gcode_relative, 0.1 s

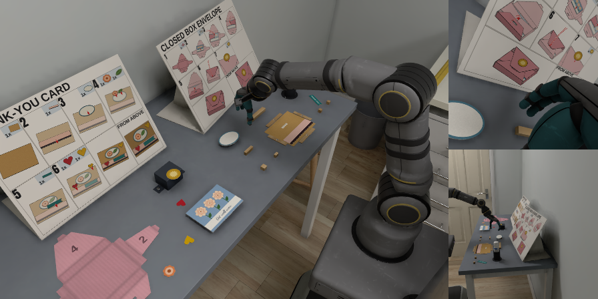R 522 -107 100, -1 0 -100, 79 -61 -1, 62, tips 13 2 104, 18 77 105, 3 77 105. Base. Camera 129 651 765, 38 -62 -69, -85 -52 0

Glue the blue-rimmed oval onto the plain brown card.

G91 G1 X4.4 Y3.8 Z-10.7 A-0.1 B0.0 C4.9 S62.1
